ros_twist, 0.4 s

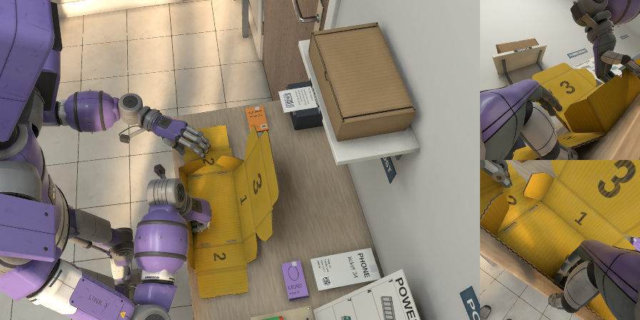R 320 -30 20, -36 0 -93, 93 2 -36, 19, tips 15 28 125, 20 61 124, 4 62 124, -12 60 122. L 366 153 47, 58 -48 -66, -51 42 -75, 68, tips 16 -5 124, 21 -87 126, 4 -87 125, -13 -88 122. Base. Camera 392 -522 1214, 7 47 -88, 98 -18 -2

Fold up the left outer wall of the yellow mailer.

right_twist: {linear: {x: -0.002, y: -0.001, z: -0.005}, angular: {x: 0.02, y: -0.05, z: 0.00}}
right_gripper: {position: 0.027}
right_thumb: {thumb_x: 0.001, thumb_y: -0.004, thumb_z: -0.002}
right_index: {index_x: -0.001, index_y: 0.011, index_z: 0.001}
right_middle: {middle_x: 0.000, middle_y: 0.010, middle_z: 0.002}
right_ring: {ring_x: 0.000, ring_y: 0.000, ring_z: 0.000}
left_twist: {linear: {x: -0.007, y: -0.042, z: 0.064}, angular: {x: 0.00, y: 0.00, z: -0.43}}
left_gripper: {position: 0.070}
left_thumb: {thumb_x: -0.002, thumb_y: 0.004, thumb_z: 0.002}
left_index: {index_x: 0.000, index_y: -0.005, index_z: 0.000}
left_middle: {middle_x: 0.000, middle_y: -0.008, middle_z: 0.000}
left_ring: {ring_x: 0.000, ring_y: -0.005, ring_z: 0.000}
cmd_vel: {linear: {x: 0.000, y: 0.000}, angular: {z: 0.000}}
